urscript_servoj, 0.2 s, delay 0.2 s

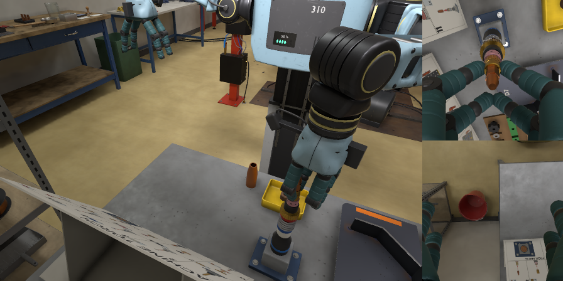R joints 6 108 12 117 -66 98 119, 365 -372 347, 0 0 -100, 0 100 0, 112, tips 19 -66 131, 19 66 131, -19 66 131, -19 -66 131. L joints 90 20 -82 58 -94 96 -156, 596 142 239, 0 0 -100, -97 23 0, 11, tips 19 13 130, 19 -14 130, -19 -6 128, -19 7 128. Torso joints 787. Base. Camera 914 136 554, -71 -39 -59, -48 88 0
servoj([0.1035, 1.8803, 0.2129, 2.0376, -1.1490, 1.7021, 2.0857]) # right
rq_move(0) # right
set_thumb([0.019, -0.066, 0.131]) # right
set_index([0.019, 0.066, 0.131]) # right
set_middle([-0.019, 0.066, 0.131]) # right
set_ring([-0.019, -0.066, 0.131]) # right
servoj([1.5679, 0.3573, -1.4351, 1.0172, -1.6431, 1.6811, -2.7169]) # left
rq_move(229) # left
set_thumb([0.019, 0.013, 0.130]) # left
set_index([0.019, -0.014, 0.130]) # left
set_middle([-0.019, -0.006, 0.128]) # left
set_ring([-0.019, 0.007, 0.128]) # left
set_torso([0.787])
set_base([0.000, 0.000, 0.0000])

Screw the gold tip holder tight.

servoj([0.1074, 1.8783, 0.2114, 2.0395, -1.1496, 1.7042, 2.0870]) # right
servoj([1.5569, 0.3976, -1.4223, 1.1095, -1.6466, 1.6908, -2.0142]) # left
rq_move(209) # left
set_thumb([0.019, 0.017, 0.130]) # left
set_index([0.019, -0.018, 0.130]) # left
set_middle([-0.019, -0.012, 0.128]) # left
set_ring([-0.019, 0.012, 0.128]) # left
set_base([0.000, 0.000, -0.0004])
